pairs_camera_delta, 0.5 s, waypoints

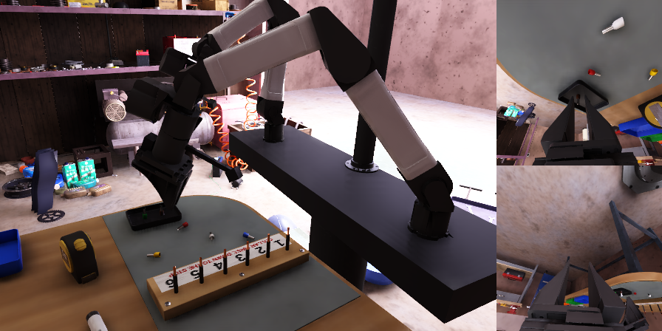R -190 -88 1060, -33 94 0, 81 29 -50, 34. L -151 73 728, -40 80 45, -21 39 -89, 19. Camera 382, 1 -93 -38

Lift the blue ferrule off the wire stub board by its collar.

R: position x=-1 y=-15 z=-50 rotation rx=-6.0 ry=-14.9 rz=+5.0 | L: position x=+82 y=-13 z=-47 rotation rx=-2.5 ry=+10.4 rz=+1.6
